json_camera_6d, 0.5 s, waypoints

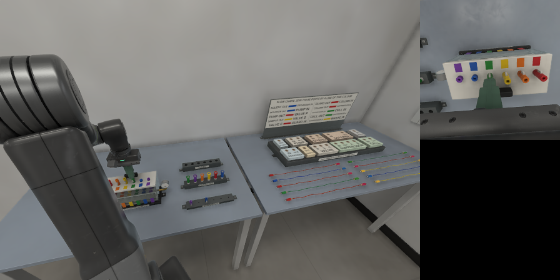R -341 152 688, 0 83 56, -98 12 -17, 0. Base. Camera 690, 0 -83 -56
{"arm": {"position": [-0.341, 0.152, 0.688], "rotation": [0.210, 0.548, -0.809, -0.978, 0.117, -0.174], "gripper": 0.000}, "base": [0.000, 0.000, 0.000]}

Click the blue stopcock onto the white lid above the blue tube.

{"arm": {"position": [-0.340, 0.139, 0.679], "rotation": [0.209, 0.549, -0.809, -0.978, 0.118, -0.173], "gripper": 0.000}, "base": [0.000, 0.000, 0.000]}
